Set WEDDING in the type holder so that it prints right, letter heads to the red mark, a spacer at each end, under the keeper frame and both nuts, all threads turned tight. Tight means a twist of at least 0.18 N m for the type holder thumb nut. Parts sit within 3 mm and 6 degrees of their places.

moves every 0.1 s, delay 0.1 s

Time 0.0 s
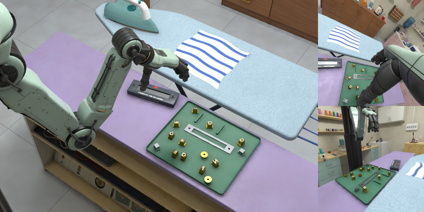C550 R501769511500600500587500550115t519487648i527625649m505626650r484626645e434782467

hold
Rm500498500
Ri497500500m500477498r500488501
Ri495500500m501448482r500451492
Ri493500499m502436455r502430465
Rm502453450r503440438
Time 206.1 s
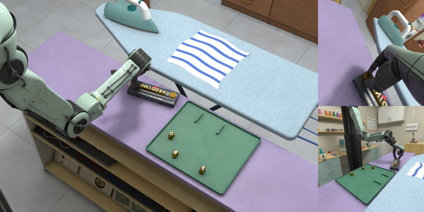C550 R472837574500600500486500599011t518534649i522573651m508554575r487552567e427781478

R500501499500507500500
R500501499500519500500
R499501499500527500500t501512497i501488497
R499501499500529500500t501514497i501487496
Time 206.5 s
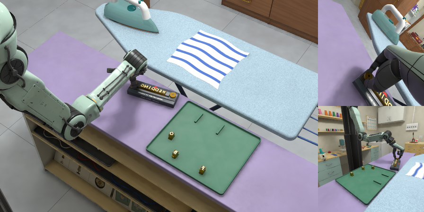C550 R472837574500600500510500599011t517534649i521574651m508554575r487552567e422783475

R500501500500529500500t503515496i502485495
R500501500500529500500t503517496i503483495
R499501500500528500500t503519495i503482494
R499501500500528499500t503520494i503480493
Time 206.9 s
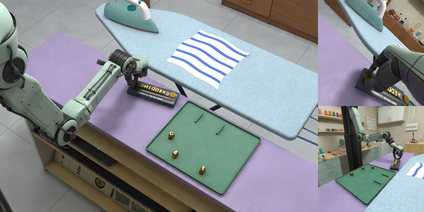C550 R472837574499600500551500586010t517535649i521573651m508554575r487552567e417785472

R499501500499528499500t504520494
R499501500499528500500
R499501501500528500500
R499500501500521499500
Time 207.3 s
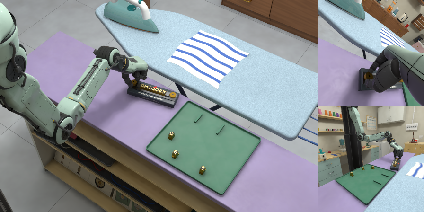C550 R472838574500600500582500557010t516535649i521573650m508554575r487552567e414784475

hold
R499500501500502500500
hold
Rt505519495i503481494
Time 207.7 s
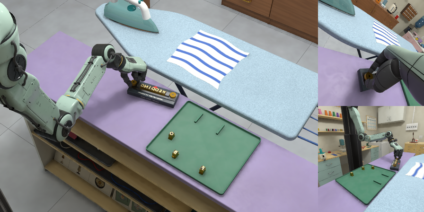C550 R472838574500600500587499550010t516535649i521573651m508554575r487552567e414784476

Rt502509498i501491497
Rt499500500i500500499
Rt500499500i500501500
hold
Rt501499500
Rt501499500i500501500
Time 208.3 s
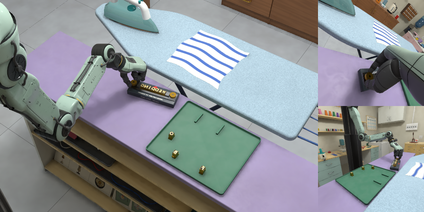C550 R472838574500600500587500550013t516532649i521576651m508554575r487552567e414784476

Rt501495500i499505500m500500501r500499501
Rt503492500i499511499m500499506r500498506
Rm500499505r500496508
Rt502497500i499506500m500499509r500497508
Rt501501500i499501500m500500507r500499506
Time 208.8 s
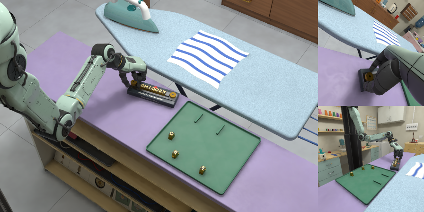C550 R472838574500600500587500550025t519525649i520586650m508553582r487548575e414784476

Ri500499500m500500507r500500504
R500495499t501498500i500502500m500499504r500501503
R500488499499498500500t501494500i500506500m500500502r500500502
R499487496499494500500t500493500i500506500m500500502
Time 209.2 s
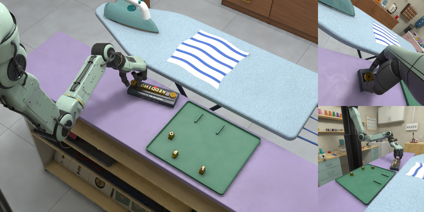C550 R472835574500600500586500551027t519524649i520588650m508552588r487549579e414784476

R498493492500489500500
R498498488500485501500t500498500
R498499487500484501500
R498499487500483500500
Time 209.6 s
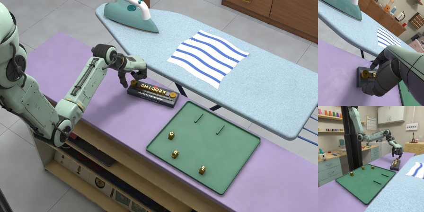C550 R471833569500600500574500567034t519520649i520592650m508552590r487548580e413786470

R497499487500483500500
R497498488501483500500
R498499488500483500500
R498499488500484500500
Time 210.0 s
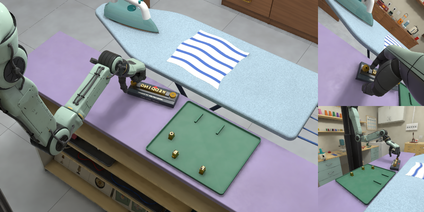C550 R470832564501600500553500585034t519519649i520592650m508552590r487548580e412787464

R498500489500486501500
R499504491500489501500
R500510494500494500500
R499513499499497500500
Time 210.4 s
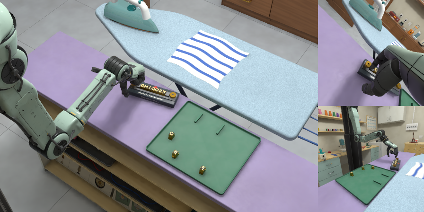C550 R469834560500600500538500592034t519519649i520592650m508552590r487548580e411788461

R499512504
R496507506
R489506505i500505500
R486506508499500501500i500507501
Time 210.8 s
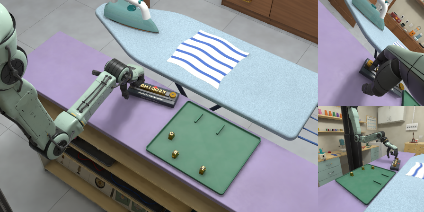C550 R467837561500600500538499593032t519519649i520588650m508552590r487548580e411787461

R489504513i500507501
R495502516i500510501
R502501517i499512501
R509500515i499512500
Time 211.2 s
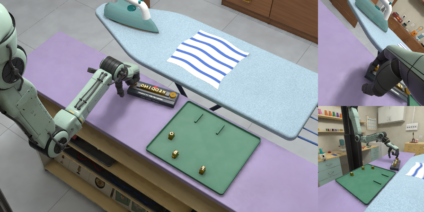C550 R464838567500600500537500593032t519519649i521589650m508552590r487548580e412787465

R514499511i498510500
R516499504i498506500
R515500497i499499500
R511494498i500495500
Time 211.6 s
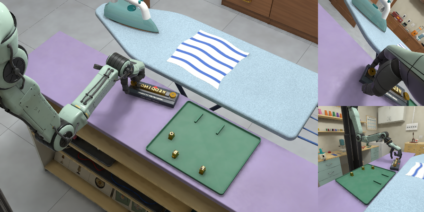C550 R471838569500600499537501593037t519519649i519599650m508552590r487548580e416786468

R507488501i501494500
R499487494i501496500
R490490479
R489499474i500499500
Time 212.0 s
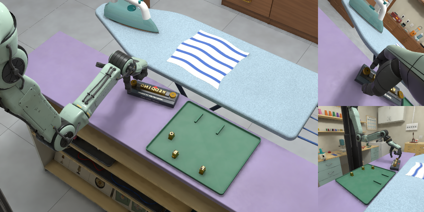C550 R470833565500600500538500593034t519520649i520593650m508552590r487548580e414787465

R495508481
R500513492
R501512502
R496508506
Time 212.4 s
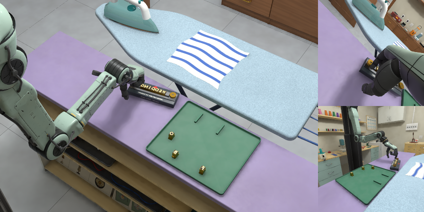C550 R469837560500600500538500593033t519520649i520590650m508552590r487548580e412787461

R489503506
R486502508i500506501
R489502513i500508501
R495502517i500509501
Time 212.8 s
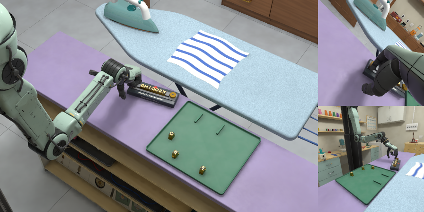C550 R465838563500600500538500593031t519520649i520586650m508552590r487548580e411787462

R501501518i500511500
R509500515i499512500
R514499510i498511500
R516499504
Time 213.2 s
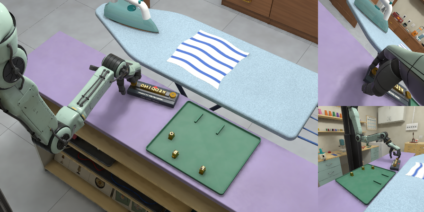C550 R467838569500600499537500593036t519520649i520598650m508552590r487548580e414786467

R515500498i499500500
R511495498i500495500
R507488501i500494500
R500486494
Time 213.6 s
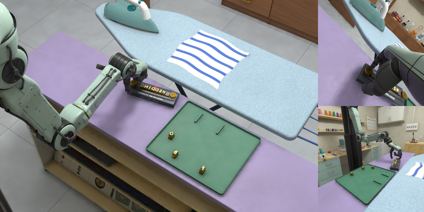C550 R472835569500600500538500593035t520519649i519595650m508552590r487548580e417786469

R490490479i500498500
R489499474
R495508481
R499510490
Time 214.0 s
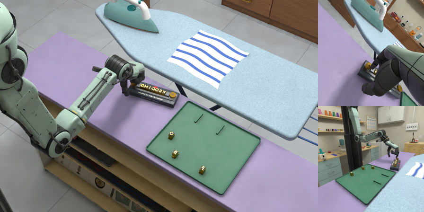C550 R469834560500600500538500593034t519520649i519593650m508552590r487548580e412787462

R501506497
hold
hold
hold
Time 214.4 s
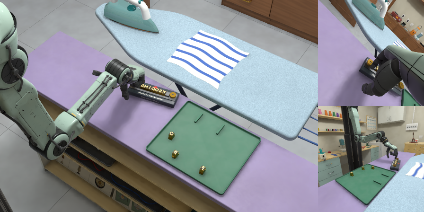C550 R469836560500600500538500593034t519520649i519593650m508552590r487548580e412788461

hold
R499504504
R498507507
R493506506
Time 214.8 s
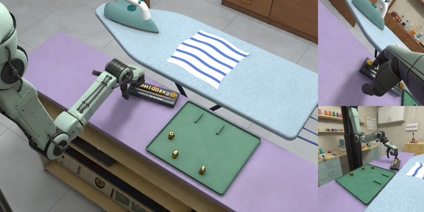C550 R469836561501600500538499592032t519520649i519588650m508552590r487548580e412787462

R487506506500500501500
R486505510i500507501
R491503514i500508501
R498502516i500510501
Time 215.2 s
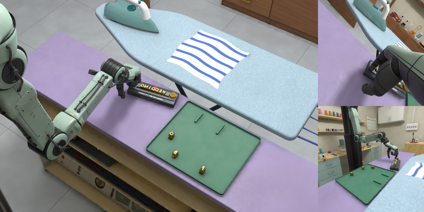C550 R464838564500600500538500592030t519520649i520586650m508552590r487548580e411787462

R505500516i500512501
R511499513i499512500
R514500509i498510500
R516500502
